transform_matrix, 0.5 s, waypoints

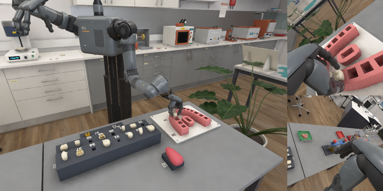R 535 67 512, 0 0 -100, 100 0 0, 96, tips 17 -13 122, 29 106 123, 6 107 125, -18 107 121. L 209 600 66, 3 1 -100, 81 -58 2, 18, tips 17 -22 124, 25 -69 125, 6 -45 66, -13 -42 58. Base. Camera 1012 770 571, -82 -37 -44, -42 91 1
right matrix: 0.000 1.000 0.000 0.535 1.000 0.000 0.000 0.067 0.000 0.000 -1.000 0.512; gripper: 0.096; thumb: 0.017 -0.013 0.122; index: 0.029 0.106 0.123; middle: 0.006 0.107 0.125; ring: -0.018 0.107 0.121
left matrix: 0.581 0.813 0.034 0.209 0.813 -0.582 0.008 0.600 0.026 0.023 -0.999 0.066; gripper: 0.018; thumb: 0.017 -0.022 0.124; index: 0.025 -0.069 0.125; middle: 0.006 -0.045 0.066; ring: -0.013 -0.042 0.058
base: 0.000 0.000 0.000

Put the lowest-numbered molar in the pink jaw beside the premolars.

left matrix: 0.659 0.751 0.035 0.220 0.751 -0.660 0.005 0.597 0.027 0.023 -0.999 0.121; gripper: 0.019; index: 0.025 -0.071 0.125; middle: 0.006 -0.044 0.074; ring: -0.013 -0.041 0.066
